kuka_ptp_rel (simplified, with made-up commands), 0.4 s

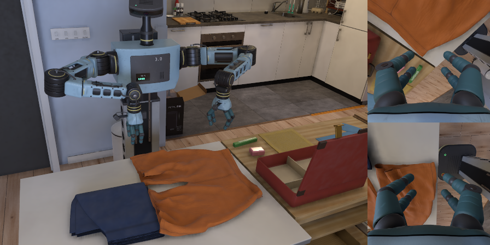R joints 91 51 -102 135 83 -81 -95, 326 -136 913, 0 0 -100, -100 2 0, 54, tips 19 -35 131, 19 35 131, -19 35 131, -19 -35 131. L joints 105 66 -106 121 -86 85 -86, 406 246 964, 0 0 -100, -77 -63 0, 54, tips 19 35 131, 19 -35 131, -19 -35 131, -19 35 131. Torso joints 696. Base. Camera 1579 -430 1677, -81 34 -47, 37 93 4

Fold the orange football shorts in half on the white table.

R: PTP_REL {A1 -0.08, A2 -0.27, A3 -0.01, A4 -0.18, A5 0.00, A6 -0.09, A7 0.11}
R: GRIP(52.7)
L: PTP_REL {A1 -2.82, A2 1.86, A3 -0.89, A4 0.20, A5 -2.94, A6 -2.15, A7 -17.99}
L: GRIP(53.3)
